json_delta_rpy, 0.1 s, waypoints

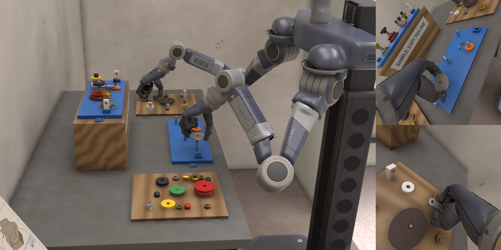R 574 -396 0, 0 0 -100, 100 0 0, 16, tips 18 25 106, 17 68 108, 6 44 75, -10 40 66, -21 39 60. L 428 97 59, 0 1 -100, -81 58 1, 47, tips 15 -15 124, 24 -77 125, 6 -77 125, -10 -43 56, -22 -41 51. Base. Camera 588 1461 693, -9 -91 -40, -100 9 2

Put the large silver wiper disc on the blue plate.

{"right": {"position": {"x": 0.4, "y": 0.2, "z": 0.4}, "rotation": {"roll": 0.3, "pitch": -0.4, "yaw": 0.7}, "thumb": {"thumb_x": -0.7, "thumb_y": 0.3, "thumb_z": -0.1}, "index": {"index_x": 0.0, "index_y": 0.1, "index_z": -0.7}, "middle": {"middle_x": 0.0, "middle_y": 0.1, "middle_z": -0.5}, "ring": {"ring_x": 0.2, "ring_y": 0.0, "ring_z": -0.3}, "little": {"little_x": 0.0, "little_y": -0.1, "little_z": -0.8}}, "left": {"position": {"x": 0.3, "y": 0.2, "z": -2.2}, "rotation": {"roll": -0.7, "pitch": -0.1, "yaw": 0.5}, "grip": 0.34, "thumb": {"thumb_x": 0.9, "thumb_y": -13.9, "thumb_z": -1.9}, "index": {"index_x": -0.9, "index_y": 7.5, "index_z": -0.9}, "middle": {"middle_x": -0.1, "middle_y": 6.3, "middle_z": -1.0}, "ring": {"ring_x": -0.1, "ring_y": -0.3, "ring_z": -0.1}, "little": {"little_x": 0.8, "little_y": 0.8, "little_z": 0.9}}, "base": {"forward": 0.6, "left": -0.8, "turn_left": 0.0}}
